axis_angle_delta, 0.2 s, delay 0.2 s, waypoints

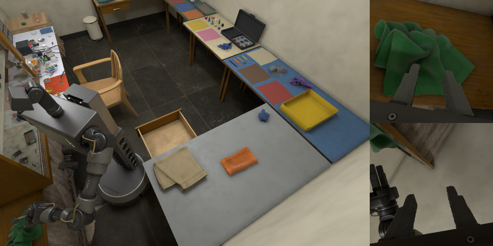R 282 -98 760, 83 50 -24, -51 51 -70, 44. L 576 -90 817, 51 -53 -67, -70 -72 3, 34. Base. Camera 310 816 2038, -52 -22 -83, -39 92 1

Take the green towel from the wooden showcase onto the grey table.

right position: -0.1 0.0 0.0; rotation: -0.18 0.98 0.07 0.2
left position: 1.3 3.3 -1.0; rotation: 0.70 0.64 0.32 13.5
base: 0.1 0.0 0.0
